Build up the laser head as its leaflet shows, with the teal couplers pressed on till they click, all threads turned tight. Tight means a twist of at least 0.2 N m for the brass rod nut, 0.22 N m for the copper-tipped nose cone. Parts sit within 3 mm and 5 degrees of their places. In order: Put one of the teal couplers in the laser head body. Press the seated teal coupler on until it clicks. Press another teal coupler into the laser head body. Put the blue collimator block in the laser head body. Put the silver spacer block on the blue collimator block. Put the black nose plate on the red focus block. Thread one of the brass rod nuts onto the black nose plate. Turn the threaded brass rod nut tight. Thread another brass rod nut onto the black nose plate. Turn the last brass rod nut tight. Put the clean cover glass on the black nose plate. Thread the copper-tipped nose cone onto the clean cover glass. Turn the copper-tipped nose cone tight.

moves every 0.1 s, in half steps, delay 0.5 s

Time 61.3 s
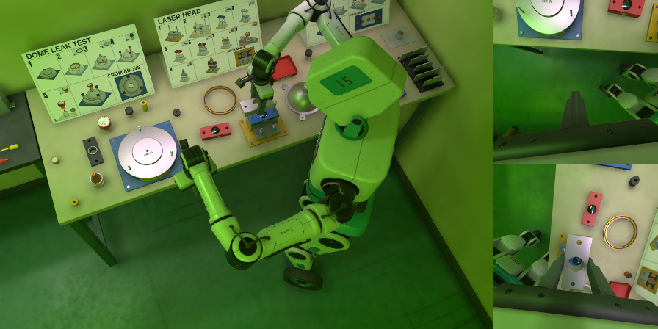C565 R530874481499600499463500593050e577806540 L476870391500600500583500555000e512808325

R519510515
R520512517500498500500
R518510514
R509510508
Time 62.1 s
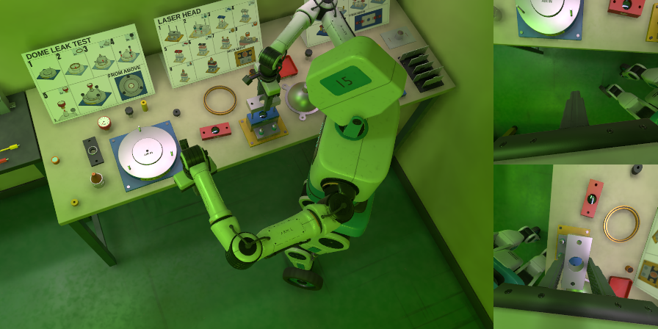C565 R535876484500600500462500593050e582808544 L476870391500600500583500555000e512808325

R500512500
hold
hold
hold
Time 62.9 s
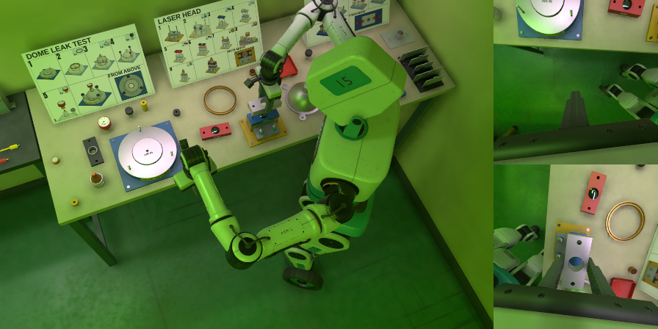C565 R535882485500600500462500592050e582810544 L476870391500600500583500555000e512808325

R500550500e494518500
R500550500e494516500
R500534500e499510501
R501518499500500500512
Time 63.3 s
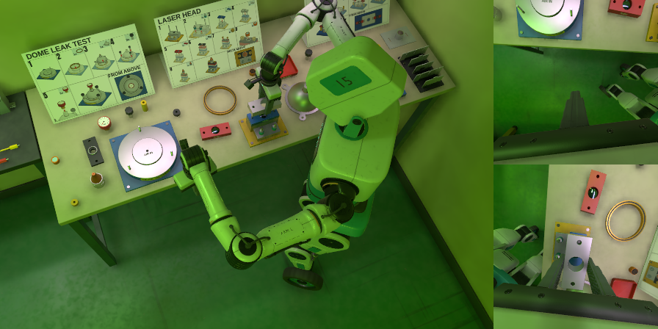C565 R535885485499600501463499593050e581812544 L476870391500600500583500555000e512808325

R500508500
R499506499
hold
hold
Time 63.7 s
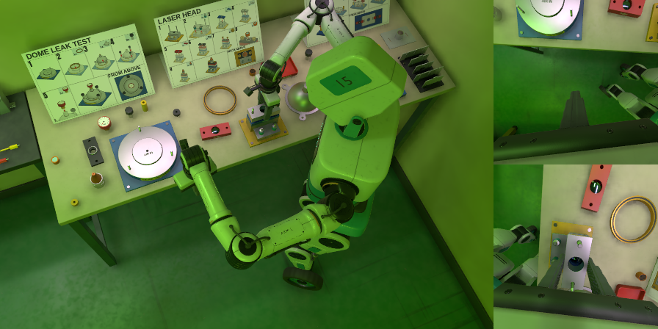C565 R535896485500600500463500593050e580816544 L476870391500600500583500555000e512808325

hold
hold
hold
R500482500
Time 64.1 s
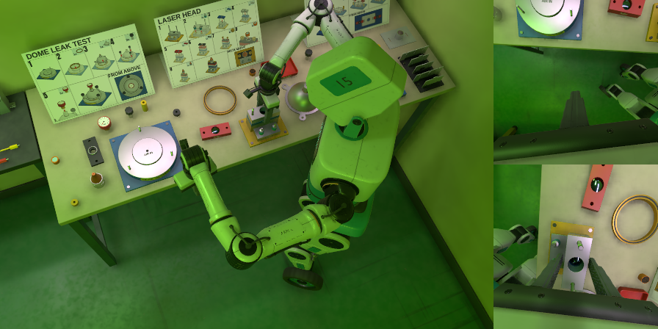C565 R535897485500600500463499593062e580816544 L476870391500600500583500555000e512808325

R497462500500500500503
R482442498500502500500
R462434491
R433454485500504500500
R412484479500506500500
R402504477500508500500e433494452
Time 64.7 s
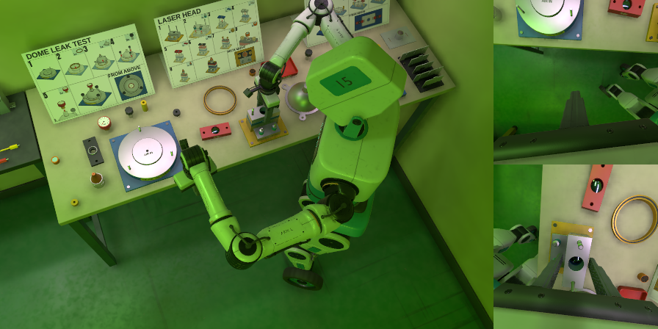C565 R535892485500600500463499593062e580815544 L476870391500600500583500555000e512808325

R401512479500508500500
R401518479499508501500
R404528479499506501500
R412546482500506503500
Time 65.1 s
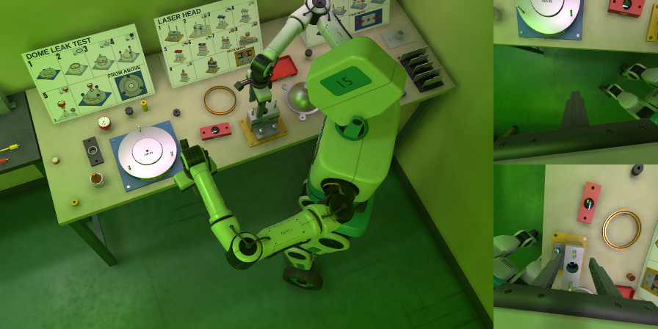C565 R522884482500600500466500594065e571811538 L476870391500600500583500555000e512808325

R427564484
R451580490500504503500
R472584496
R486570499
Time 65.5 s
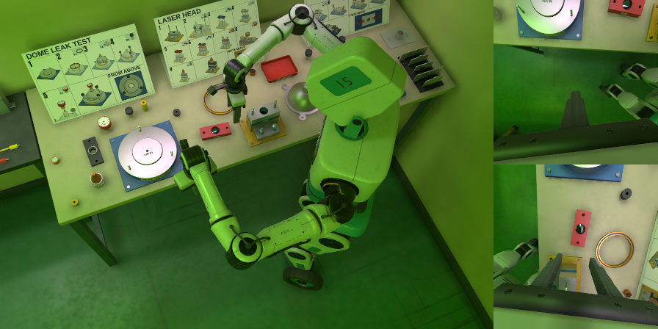C565 R501887477501600499471501596065e557813525 L476870391500600500583500555000e512808325

R496546501
R500522500501500501500
R501508501
R500502500
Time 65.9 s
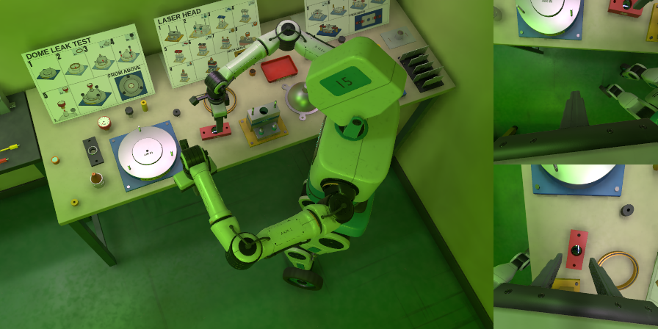C565 R489903474501600499474501597065e550822517 L476870391500600500583500555000e512808325

hold
R500502500
R499516499
R499530499
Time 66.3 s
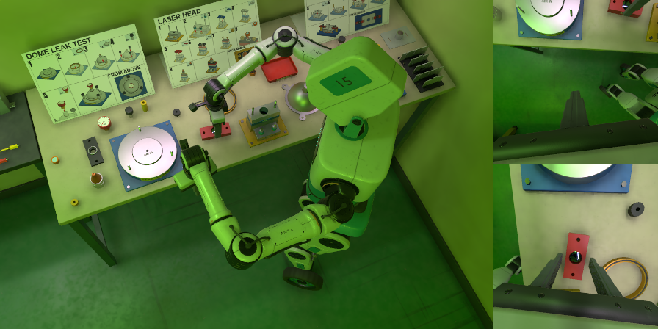C565 R489909474500600500474500597065e549825516 L476870391500600500583500555000e512808325

R499532499
R499526499
R500514500
hold
hold
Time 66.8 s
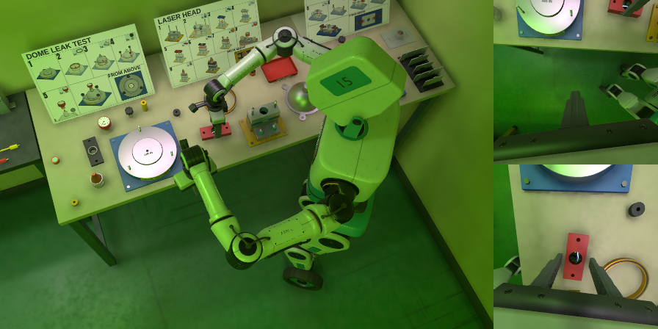C565 R489913474500600500474500597065e549827515 L476870391500600500583500555000e512808325

R500500500501500501472
hold
hold
hold
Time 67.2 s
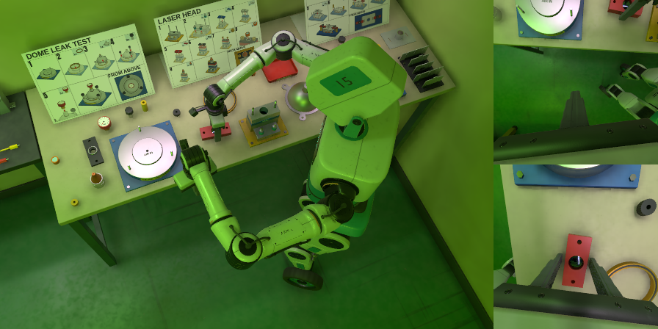C565 R488916474500600500474500597065e549829515 L476870391500600500583500555000e512808325

hold
hold
hold
hold
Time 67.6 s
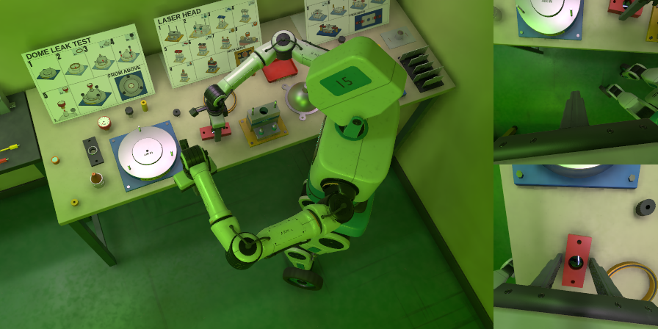C565 R488916474499600500474500597055e549829515 L476870391500600500583500555000e512808325

R500480500
R500458500
R497426500
R500404500e502450506
R501392499e504444504
R506394500e507446505
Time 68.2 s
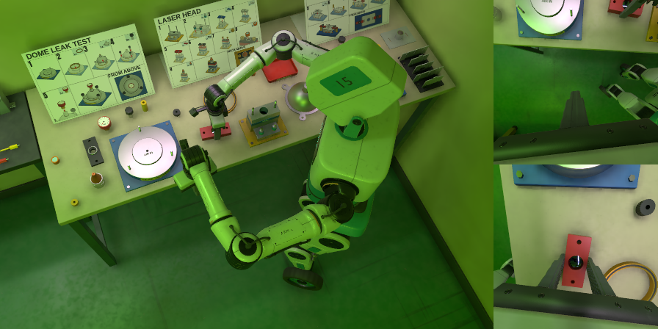C565 R489915474500600500474500597050e549828515 L476870391500600500583500555000e512808325

R521400505499498499500e520446517
R541404509499496499500
R567426515500494500500
R587452519501492499500
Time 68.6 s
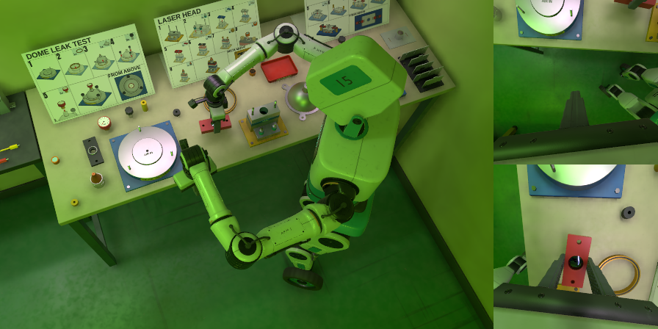C565 R488896474499600500474500597050e550818517 L476870391500600500583500555000e512807325

R599478521500492497500
R604494520500492497500
R602500522499492499500
R595502520499492499500
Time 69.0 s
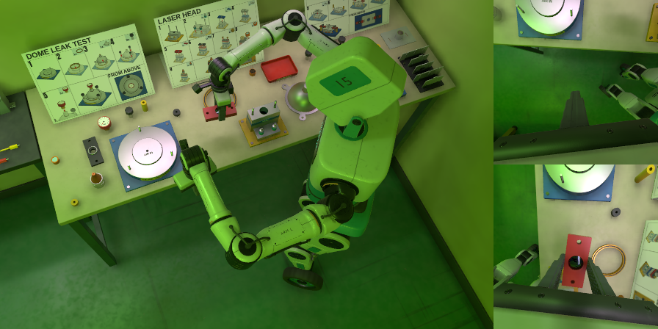C565 R497876476499600500471500596050e556808523 L476870391500600500583500555000e512808325

R573502516500494497500
R548502508500496497500e529498517
R524500503e515496508
Re504498502
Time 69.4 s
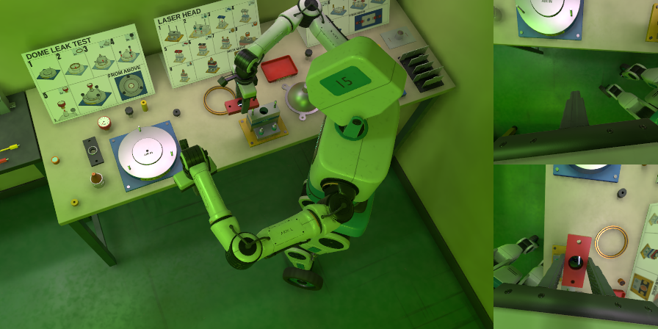C565 R521874481498600500465500594050e570806536 L476870391500600500583500555000e512808325

hold
hold
R510504505
R521510508
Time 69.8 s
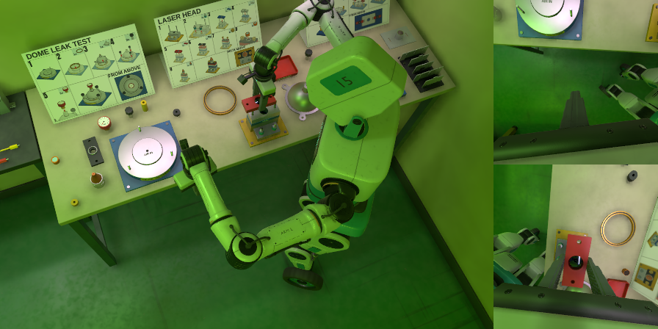C565 R530874483499600500462500593050e578807541 L476870391500600500583500555000e512808325

R524512508
R519510507
R511512503
R504514502
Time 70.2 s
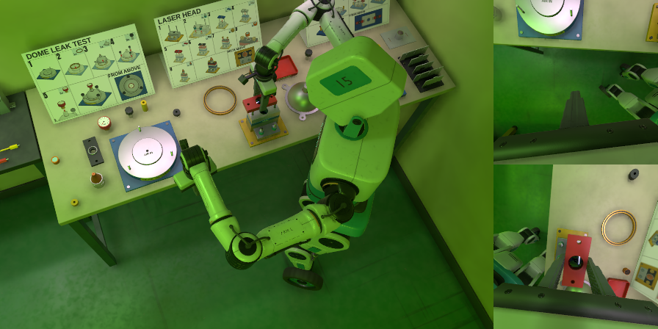C565 R531874483500600500462500593050e579807542 L476870391500600500583500555000e512808325

R501514501
R500514500
R500514500
R500512500
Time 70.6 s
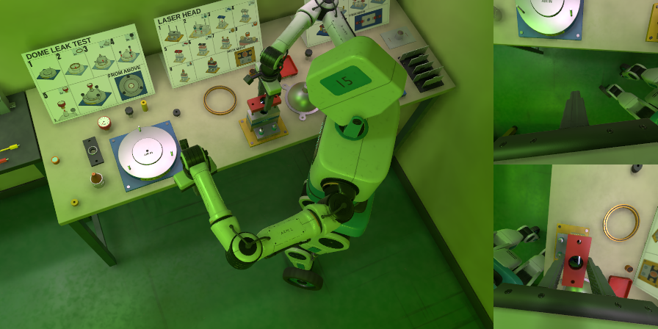C565 R535878485500600500462500593050e582809544 L476870391500600500583500555000e512808325

hold
hold
hold
R501506499501502501500
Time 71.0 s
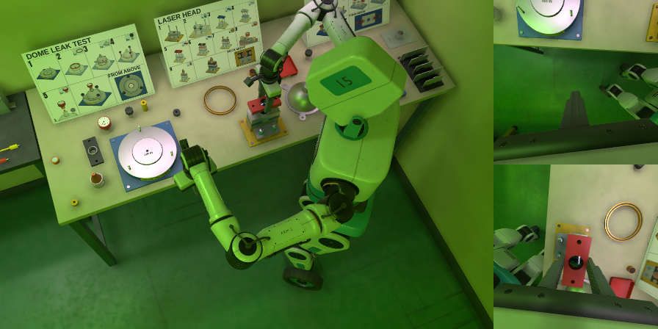C565 R535881485500600500462500593050e582810544 L476870391500600500583500555000e512808325

R501514499
R501526499
R501532499
R501528499
R500518500500500500512
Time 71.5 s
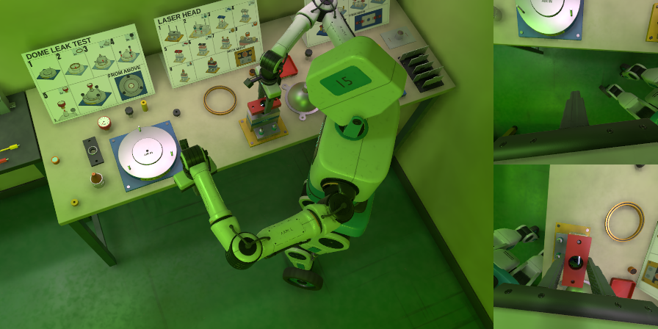C565 R535882485499600500462500593050e582811544 L476870391500600500583500555000e512808325

R500510500e500496500
R500506500
hold
hold
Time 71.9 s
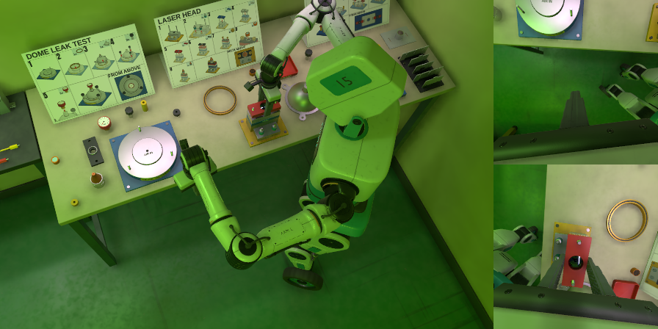C565 R535889485499600501463499593050e581814544 L476870391500600500583500555000e512808325

hold
hold
hold
R500480500
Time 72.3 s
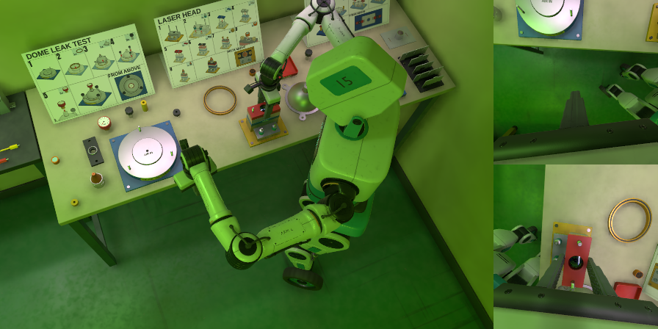C565 R535890485499600501463499593062e581814544 L476870391500600500583500555000e512808325

R504458504
R514440522
R529430544
R539430562
R544436573
R546438576500500497500
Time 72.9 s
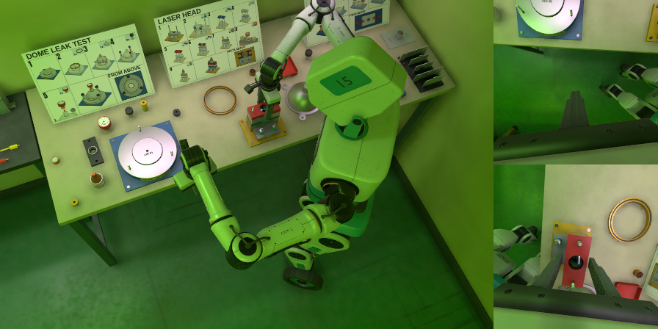C565 R535887485499600501463499593062e582812544 L476870391500600500583500555000e512808325

R546438576
R544440573500500497500
R543444569
R534458553
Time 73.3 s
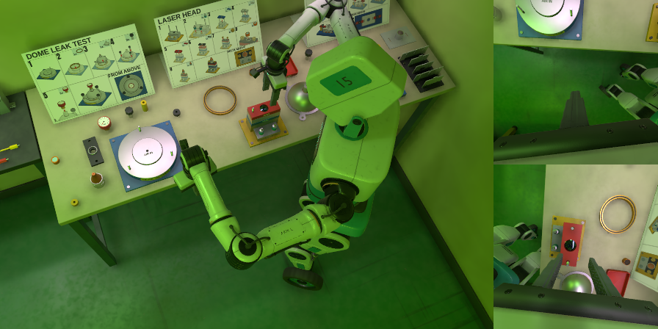C565 R543871498498600500463499593062e598810550 L476870391500600500583500555000e512808325

R522472534
R509486519
hold
hold
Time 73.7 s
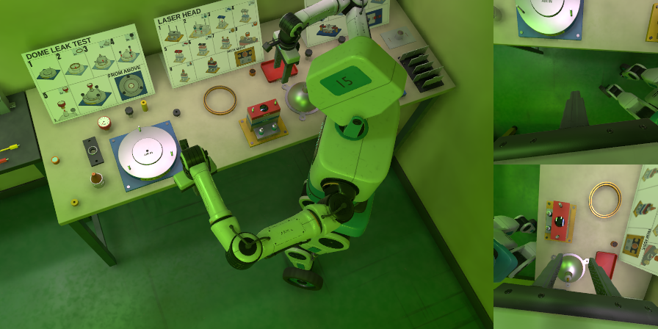C565 R552859512499600499463500593062e614812552 L476870391500600500583500555000e512808325

hold
B500500503
B500500511
B500500523
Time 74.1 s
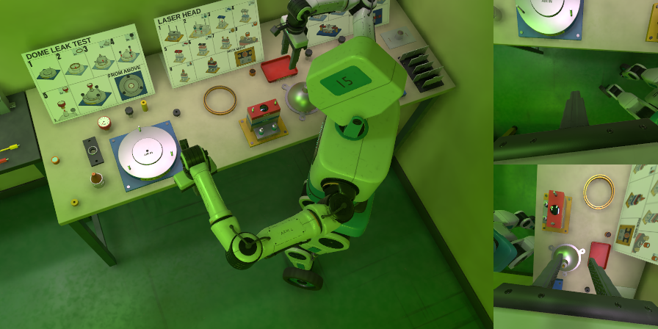C565 R556854518500600500463500593062e618813552 L476870391500600500583500555000e512808325

R499500499 L500500497 B500500536
B500500547
R499500499 L500500497 B500500556
R499500499 B500500564
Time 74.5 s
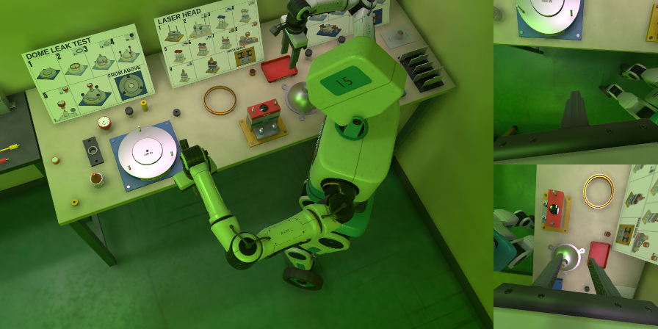C565 R555854518500600500463500593062e615813552 L476870390500600500583500556000e513808323

B500500570
B500500574
L501500499 B500500576
B500500576
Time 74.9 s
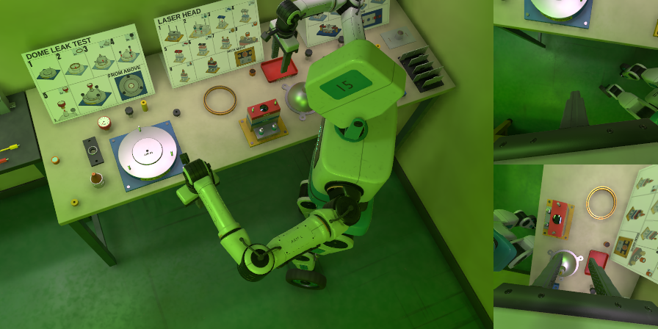C565 R543854511500600500452500588062e597813552 L480870374500600500576500565000e527808311

B500500574
B500500570
B500500563
B500500555
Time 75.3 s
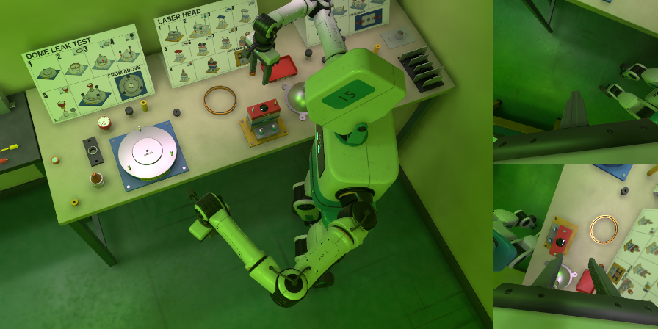C565 R523854494500600500434500575062e566813545 L492870347500600500560500580000e552808295

L499500501 B500500545
B500500535
B500500523
R501500501 L499500501 B500500510
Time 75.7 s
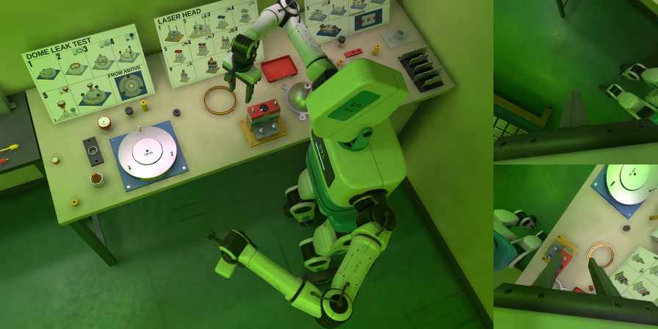C565 R508854473500600500419500559062e539813533 L510870323500600500541500591000e578808286

L497500503 B505500502
R500500503 B515500499
B528500500
B540500500
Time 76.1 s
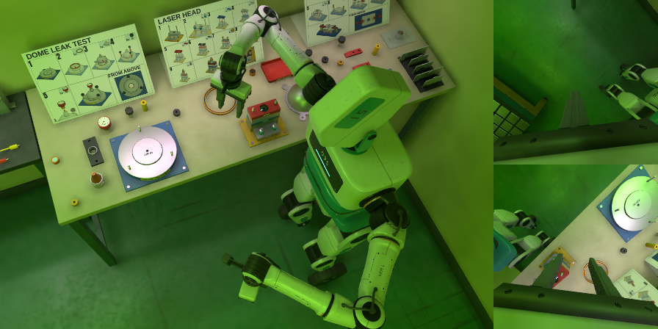C565 R501854460500600500412500548062e526813525 L522870311500600500529500596000e593808283

B550500501
B557500501
B561500501
B563500500
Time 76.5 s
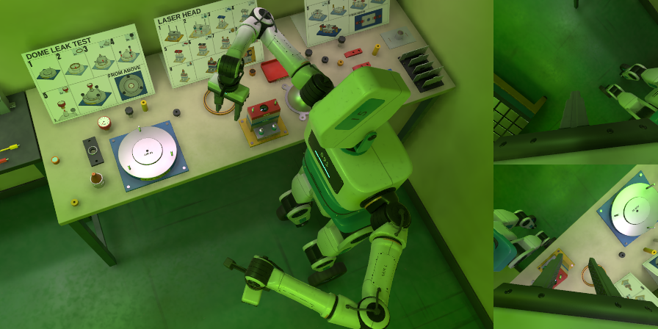C565 R498854458500600500412500547062e521813522 L519870309499600500528500596000e587808281

B563500500
B560500500
B554500501
B545500501
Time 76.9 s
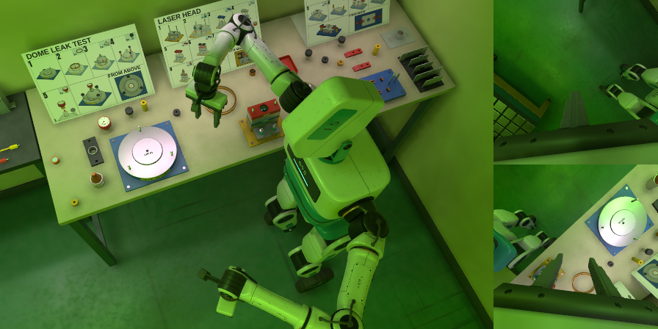C565 R477854448500600500412500547062e498813513 L498870300500600500528500596000e565808271

B535500500
B524500500
B512500500
B502500498
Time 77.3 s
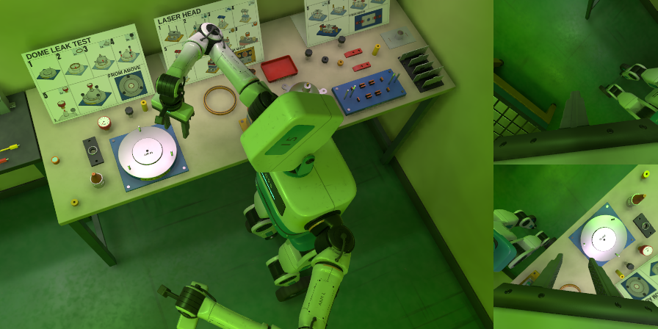C565 R451854438500600500412500547062e474813502 L473870289500600500528500596000e541808261

B499500493
B500500487
B502500480
B503500474
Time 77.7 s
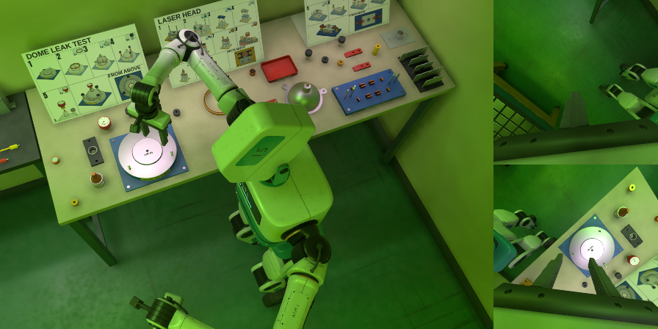C565 R438854432500600500412500547062e463813498 L460870283500600500528500596000e530808257

R501500501 B504500468
B504500462
L499500501 B504500456
B504500451
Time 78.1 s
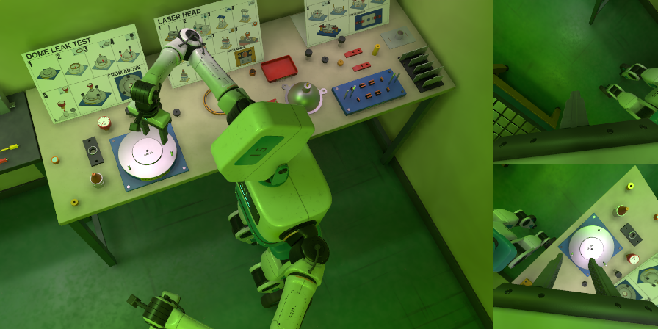C565 R440854436500600500414500550062e468813501 L457870287500600500531500595000e526808257

R501500501 B505500446
B505500441
B505499436
B505499433
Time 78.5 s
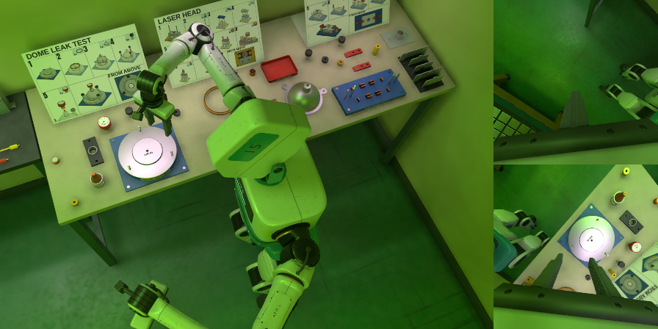C565 R444854446500600500419500558062e480813509 L446870295500600500540500591000e510808260

L500500503 B506500429
B506500426
R500500500 B507500423
B507499420
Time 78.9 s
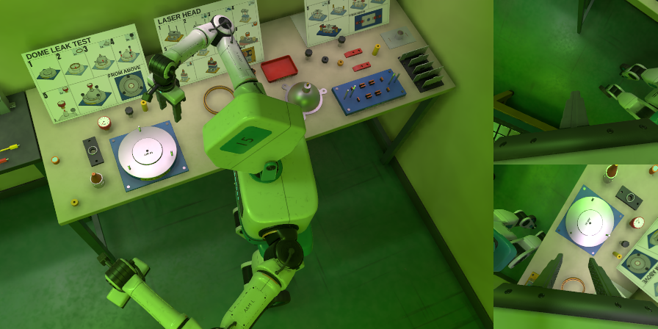C565 R454854462500600500430500571062e500813518 L430870313500600500555500583000e485808268

B507499418
B507499417
B507500417
B507500416
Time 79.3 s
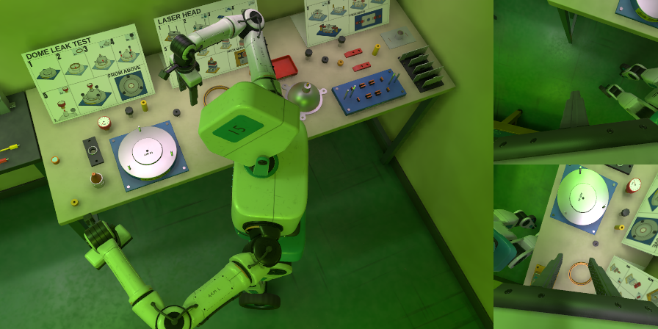C565 R470854480500600500447500585062e528813525 L414870340500600500572500569000e458808284

B507499416
B507499416
R501500501 B506499417
B506500418
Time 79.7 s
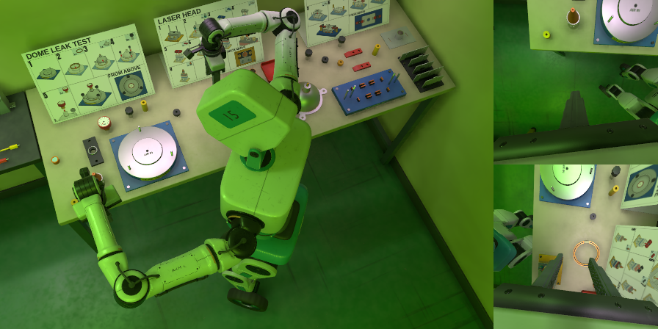C565 R495854497500600500473500596062e560813524 L403870379500600500589500546000e432808310

B507500421
B507500423
B506499426
B506499429
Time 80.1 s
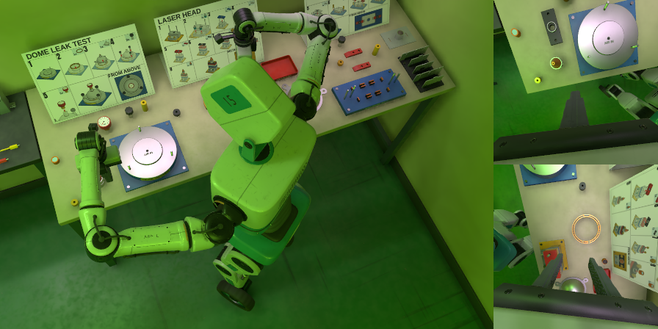C565 R519854505500600500495500600062e592813516 L402870411500600500597500525000e413808341

B505500433
B505500437
L499500499 B505500442
B505500447
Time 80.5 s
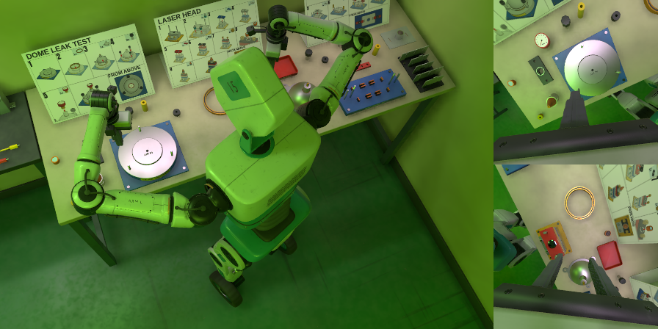C565 R548854508500600500522500598062e618813501 L410870447500600500600500498000e403808373

R499500501 B504500452
B503500457
L499500499 B503500462
B503500468
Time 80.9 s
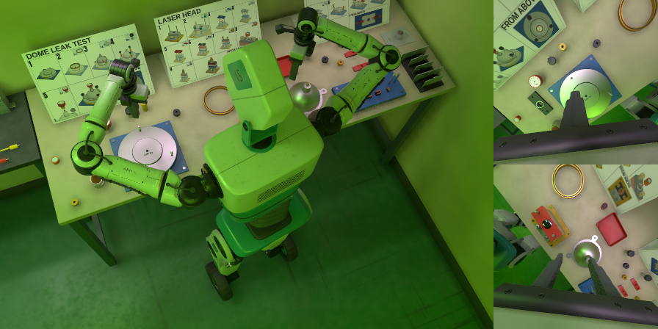C565 R567854505500600500538500592062e636813484 L421870469500600500598500481000e400808400

B502500475
B502500481
R499500499 B501500487
R497500500 L499500499 B501500494
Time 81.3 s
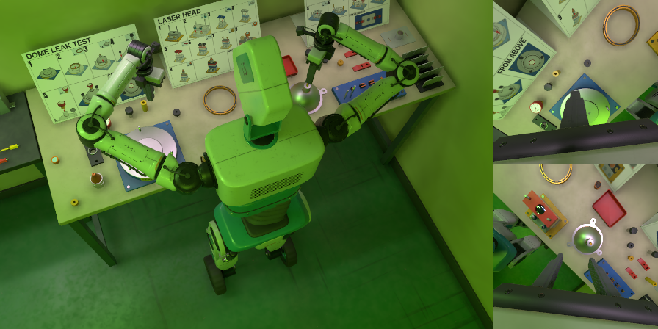C565 R583854500500600500552500585062e647813471 L433870487500600500594500466000e402808419

hold
hold
hold
hold
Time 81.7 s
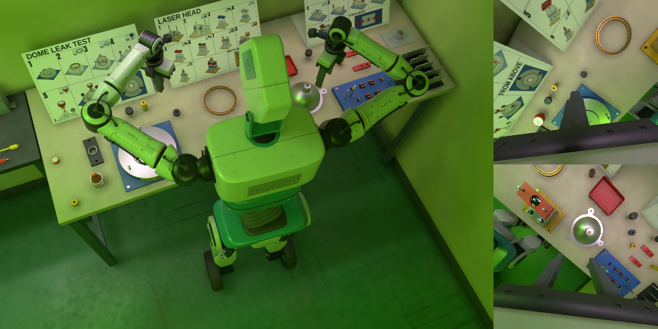C565 R589854497500600500558500582062e651813464 L439870494500600500592500460000e403808428

L485504489500494500540
L463510477500488500540
L439516461500480500540
L422520449500472500540
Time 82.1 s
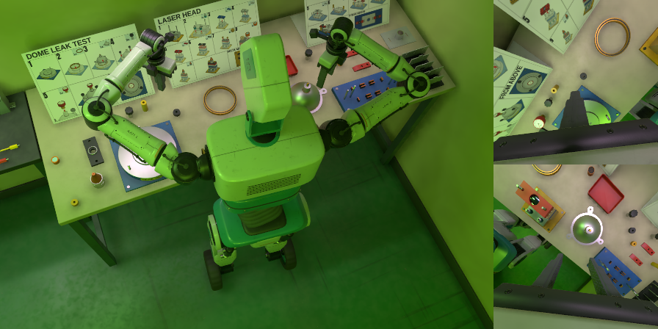C565 R588854497500600500558500582062e651813464 L438870494500600500592500460000e403808428

L414522443500470500540
L411522442500470500530
L411524442499468501500
L410524441499468501500
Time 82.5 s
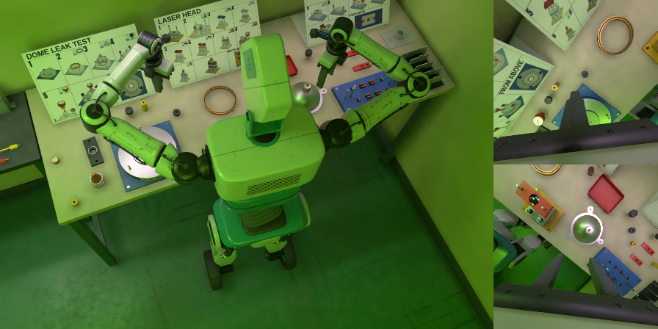C565 R589854497500600500558500582062e651813464 L433872491500600500594500466001e399810421

L410522441499468501500
L410522441500468500500
L411524442500470500500
L410524444499470501500
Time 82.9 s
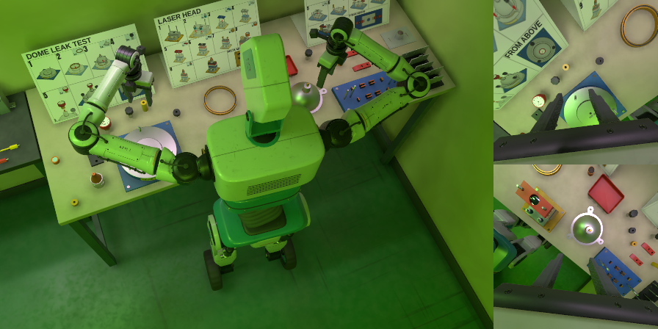C565 R589854497500600500558500582062e651813464 L414876478500600501599500489064e393815404

L411524442499468501500
L413530444499470501500
L426550453500474500500
L444574464500480500500
